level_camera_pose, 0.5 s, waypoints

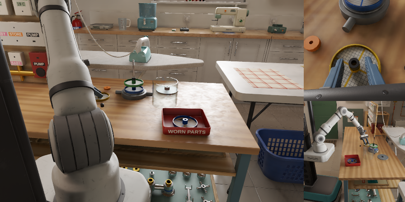R -252 409 946, 64 70 30, 41 1 -91, 38. Base. Camera 431, 1 43 90, 100 -2 0
R437602486564570530541501409038 B500500500

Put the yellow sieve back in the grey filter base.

R437602486564570530542501409000
